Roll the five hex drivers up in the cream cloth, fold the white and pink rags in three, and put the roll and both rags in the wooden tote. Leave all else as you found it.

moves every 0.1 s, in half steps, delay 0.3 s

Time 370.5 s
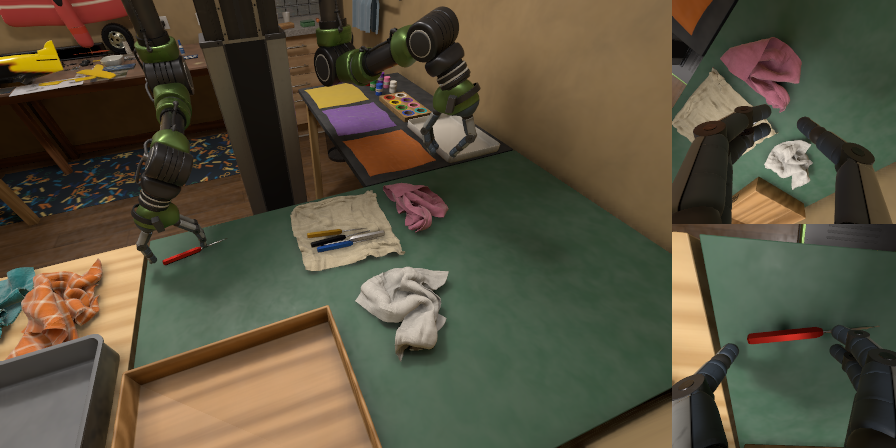C544 R395640371500600500588500548102t500440645i512559647m488559647e386567460 L559594403500600500585500448028t500523645i512478646m488478647e497568478

R499520504500498500500
R499522504
R499522504
R499518502
R499512502
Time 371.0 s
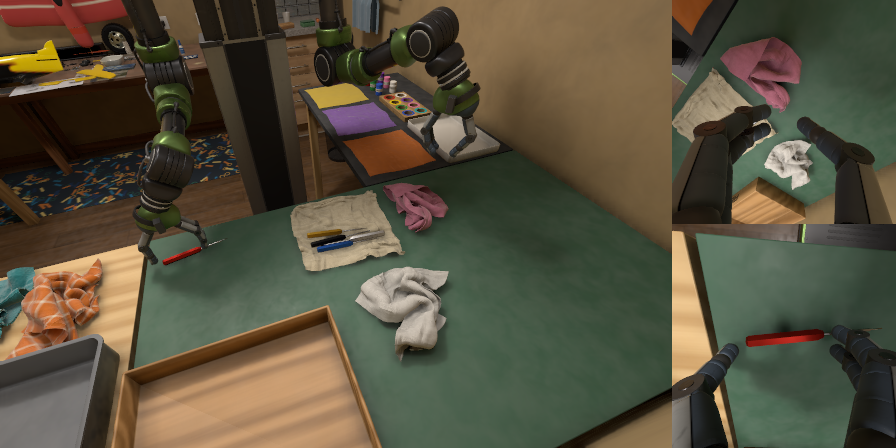C544 R395641371500600500588500548102t500440645i512559647m488559647e386567460 L559594403500600500585500448028t500523645i512478646m488478647e497568478

R499510502
hold
hold
hold
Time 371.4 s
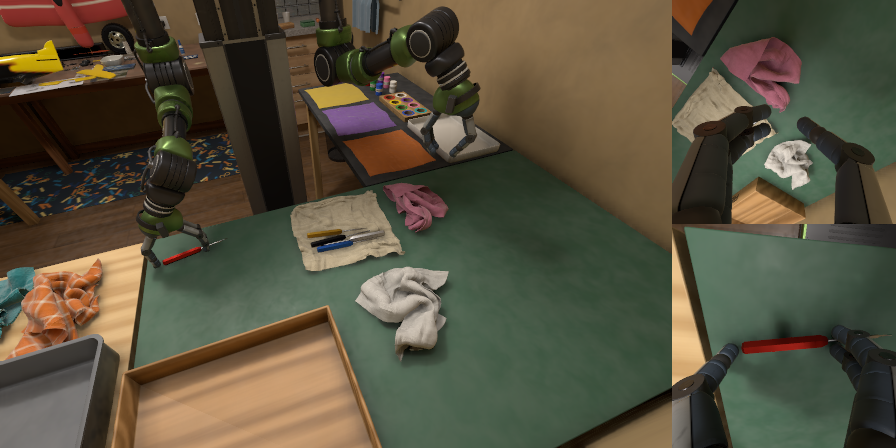C544 R395645372500600501587500549102t500440645i512559647m488559647e386567460 L559594403500600500585500448028t500523645i512478646m488478647e497568478

Rt500504500i500496500m500496500
Rt500505500i500495500m500495500
Rt500505500
Rt500505500i500495500m500495500
Rt500505500i500494500m500494500
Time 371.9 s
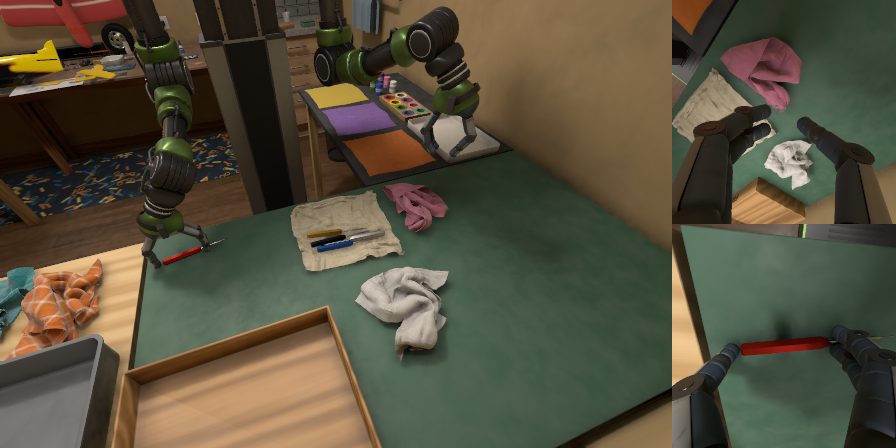C544 R395645372500600501587499549100t500441645i512558647m488559646e386567460 L559594403500600500585500448028t500523645i512478646m488478647e497568478

Rt500506500
Rt500506500i500494500m500494500
Rt500506500i500494500m500494500
Rt500501501i500494501m500493501
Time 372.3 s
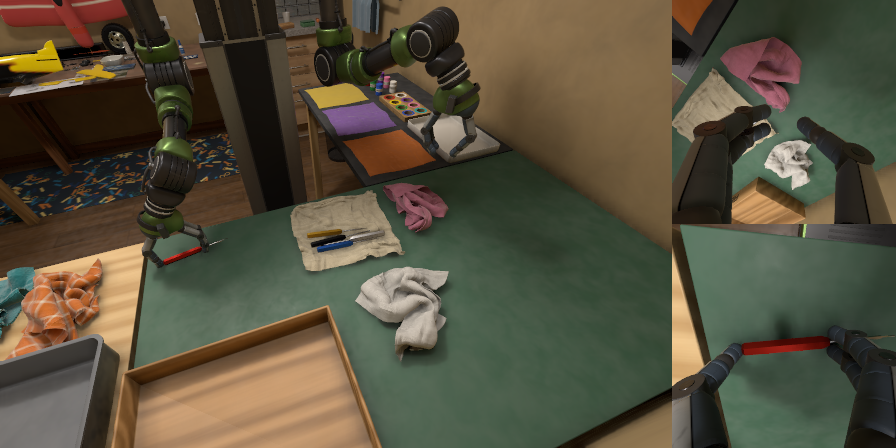C544 R395645372500600501587499549092t500446645i512554646m488555646e386567460 L559594403500600500585500448028t500523645i512478646m488478647e498568478

Ri500493501m500493501
hold
R497502501
Rt500499500m500494500
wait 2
Ri500499500m500494500
hold
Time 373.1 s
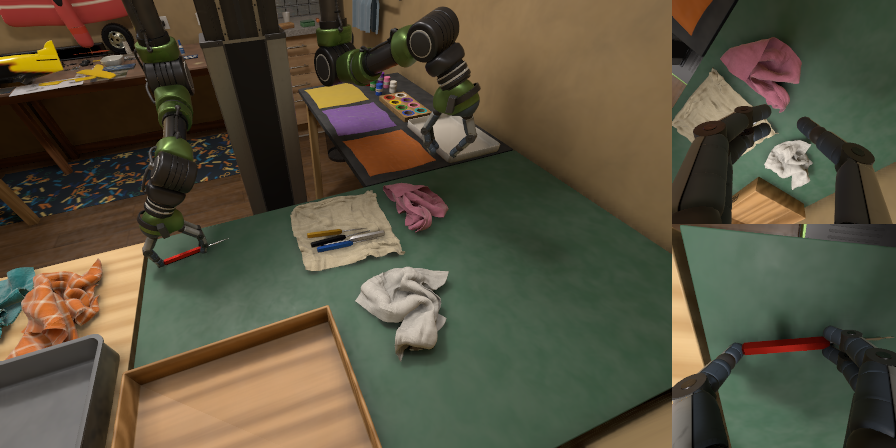C544 R395645372500600501587499549087t500446646i512550646m488550646e386567460 L559594403500600500585500448028t500523645i512478646m488478647e498568478

hold
Rm500494500
hold
hold
Rm500498501
Rt500505500i500496500m500496500
Rt500509500i500493500m500492500
Rt500511500i500491500m500490500
hold
Rt500511500i500490500m500489500
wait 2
R499500502
R499496502
R499492502
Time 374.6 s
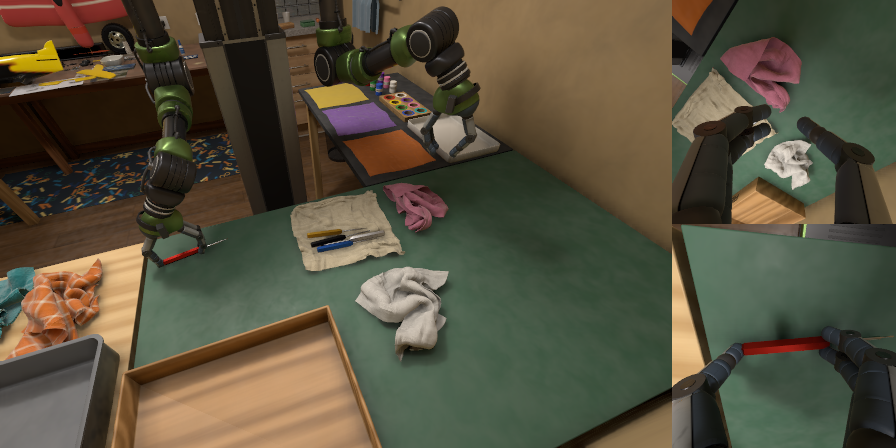C544 R395645371500600501587499549083t500448645i512548646m488547646e386567460 L559594403500600500585500448028t500523645i512478646m488478647e497568478

R499488502
R499486502499502502500
R499484504499506502500t500512500i500490500m500491500
R499480502500510500500
R499478502498514499500
